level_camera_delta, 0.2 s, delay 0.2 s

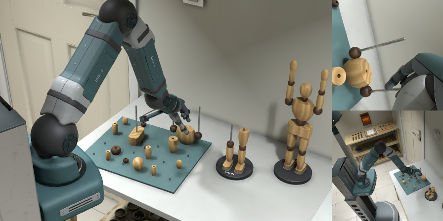R 74 1055 1563, 47 88 2, 13 -9 99, 32, tips 15 14 124, 15 79 126, 7 43 74. Camera 1194, 0 54 84, 100 0 0

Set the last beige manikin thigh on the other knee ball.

R459542515492473481499t500500500i500500500m500500500
